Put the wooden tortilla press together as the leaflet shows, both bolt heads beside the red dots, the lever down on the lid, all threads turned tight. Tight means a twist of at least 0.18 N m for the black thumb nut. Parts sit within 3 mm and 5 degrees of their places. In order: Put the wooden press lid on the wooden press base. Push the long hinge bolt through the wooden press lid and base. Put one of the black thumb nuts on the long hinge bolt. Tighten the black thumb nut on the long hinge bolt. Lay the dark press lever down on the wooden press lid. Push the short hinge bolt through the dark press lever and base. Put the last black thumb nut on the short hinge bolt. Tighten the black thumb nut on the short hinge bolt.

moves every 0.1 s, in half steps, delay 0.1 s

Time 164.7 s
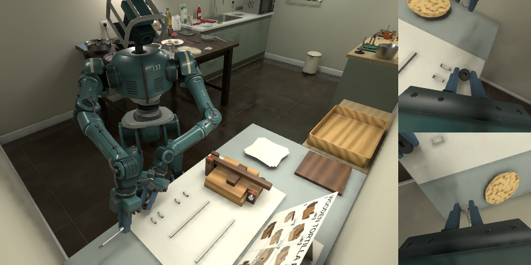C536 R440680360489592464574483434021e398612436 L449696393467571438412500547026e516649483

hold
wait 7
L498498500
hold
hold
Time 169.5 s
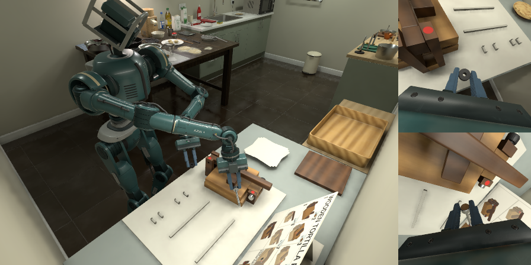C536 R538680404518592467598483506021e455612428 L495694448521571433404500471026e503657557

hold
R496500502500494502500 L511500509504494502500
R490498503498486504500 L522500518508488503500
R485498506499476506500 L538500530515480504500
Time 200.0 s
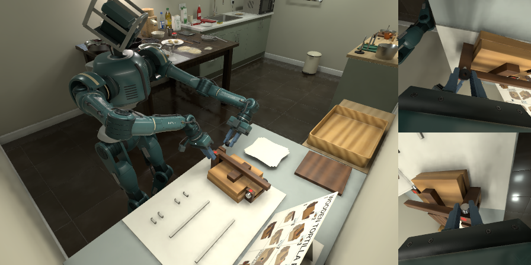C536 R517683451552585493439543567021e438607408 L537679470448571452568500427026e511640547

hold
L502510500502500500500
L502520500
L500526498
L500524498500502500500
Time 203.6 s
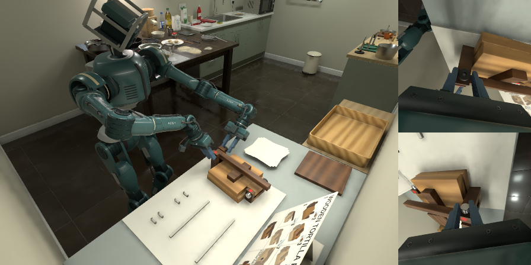C536 R517683451552585494438542567021e437607408 L534684467448572453568501426036e509641545

hold
L505492506
L509482509500500498500
L515472512502500496500
L516470514505500491500
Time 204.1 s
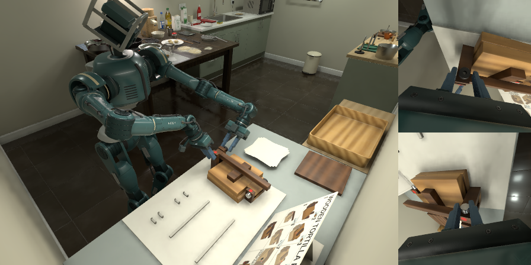C536 R517683451552585494438542567021e437607408 L535683467449572453567500426036e510641546

L507478509508498483500
L498492502511498475497
L494504497512496468500
L491506495512496466500
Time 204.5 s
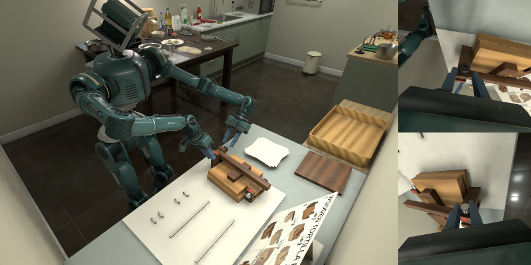C536 R517683451552585494438542567021e437607408 L536678469458580457568496427033e511639550

L489506495512496466500
L491504495514496466500e499500506
L491502495514496466500
L491504495514496468500
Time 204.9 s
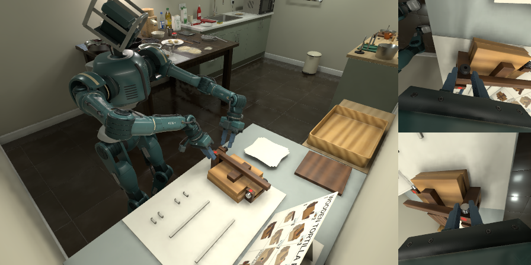C536 R517683451552585494438542567021e437607408 L535679468481592465568487428033e512639553

L496504496511498475500
L496500496508500483500
hold
L500500500502500498500
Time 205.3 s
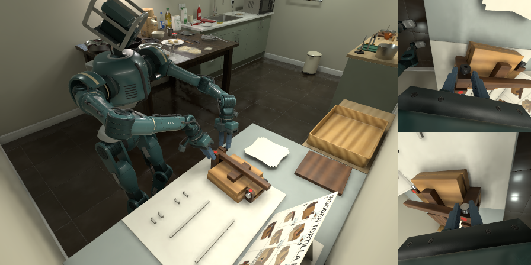C536 R517683451552585494438542567021e438607408 L533680467500596473566480427033e512638552

hold
hold
hold
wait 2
L502520498
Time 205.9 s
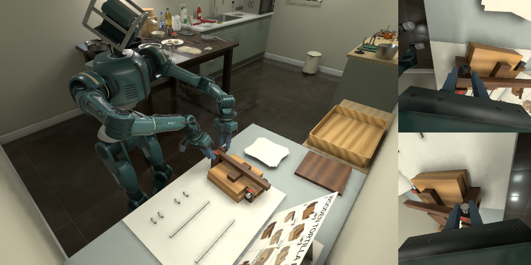C536 R517683451552585494438542567021e438607408 L533680467501597474566480427033e512638552

L506538495
L509530491
L511514491
L509526489500498498500
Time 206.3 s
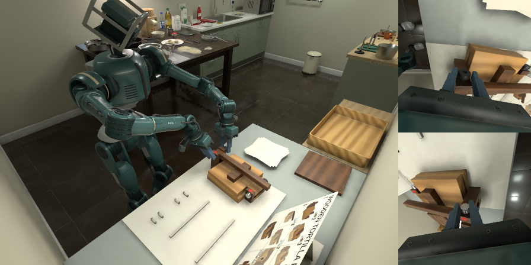C536 R517683452552585494438542567021e438607408 L535685466500597474566480427033e511640551

L509546491
L500540500
L491516513500500500497
R500500502500500500500 L488478517
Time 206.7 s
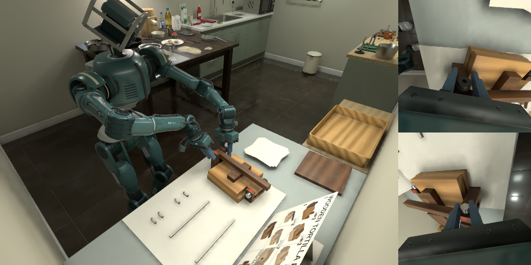C536 R517683452552585494438542567021e437607408 L535692465501597474566480428033e510642549

L489452513
L498458500
L509484489
L512522485
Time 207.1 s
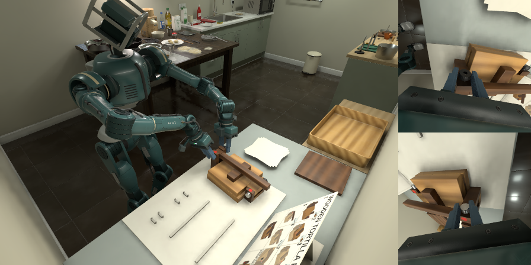C536 R517683452552585494438542566021e438607408 L534685466501597474566480428030e511640552

L511546487
L502540498
L493516511
L488478515
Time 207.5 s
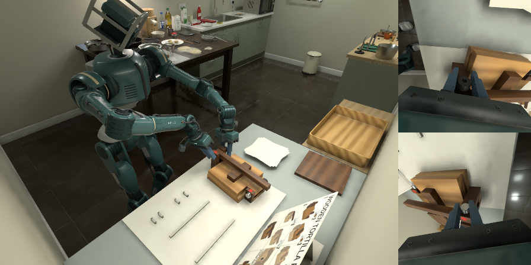C536 R517683452552585494438542567021e438607408 L535692465501597474566480428030e510642549

L489452513
L498458500
L509486489
L512524485
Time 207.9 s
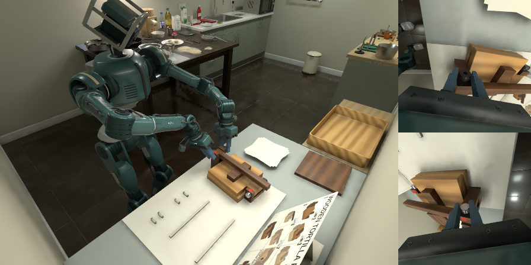C536 R517683452552585494438542566021e438607408 L534685466501597474566480428030e511640552

L511546487
L502540498
L491516511
L488480515
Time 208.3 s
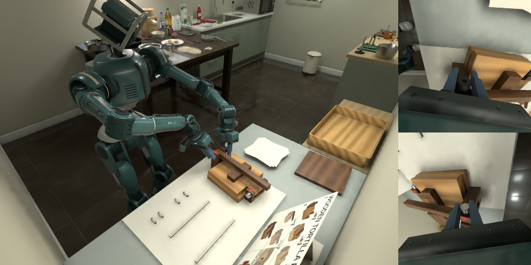C536 R517683452552585494438542567021e438607408 L535692465501597475566480427030e510642549

L489452511
L498458500
L509486491
L514524484
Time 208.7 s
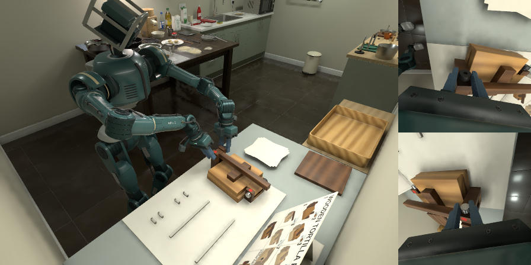C536 R517683452552585494438542566021e438607408 L534685466501597474566480428030e511640552

L511546487
L502540498
L491516511
L488478515
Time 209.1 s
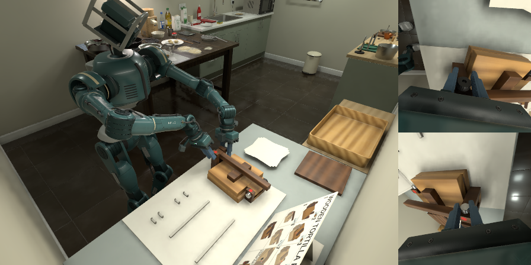C536 R517683452552585495438542566021e437607408 L535692466501597474566480428030e510642551

L487448514
L491440507
L496448502
L500470500
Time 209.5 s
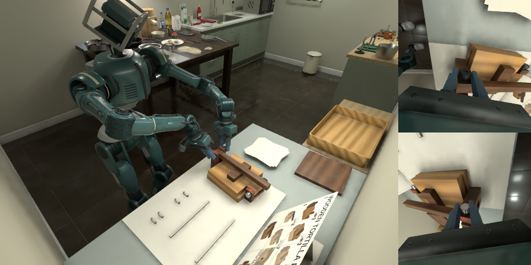C536 R517683452552585494438542566021e438607408 L533681467501597474566480428030e512639552

hold
hold
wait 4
L504516498500502500500
L506532495
